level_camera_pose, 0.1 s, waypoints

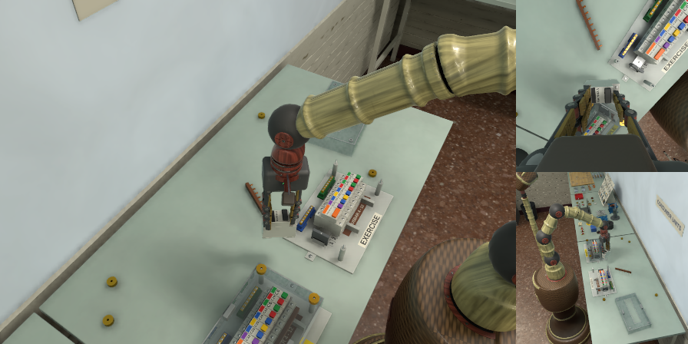R 54 790 577, -2 100 0, 100 2 6, 43. Base. Camera 975, 0 74 67, 100 0 0
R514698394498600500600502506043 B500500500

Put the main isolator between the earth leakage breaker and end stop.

R536698404499600501589501454033
